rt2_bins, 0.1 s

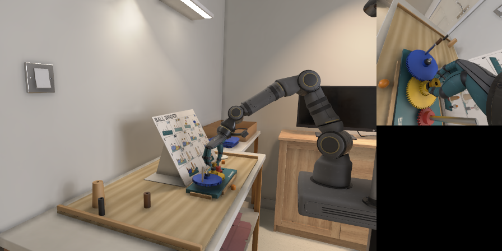R 494 191 95, 1 1 -100, 65 76 2, 20, tips 14 22 105, 19 55 105, 5 54 105. Base. Camera 210 1097 391, 39 -91 -15, -92 -40 1

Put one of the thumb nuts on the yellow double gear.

0 128 128 127 127 127 128 239 128 128 128 128 128 128 128 128 128 128 128 128
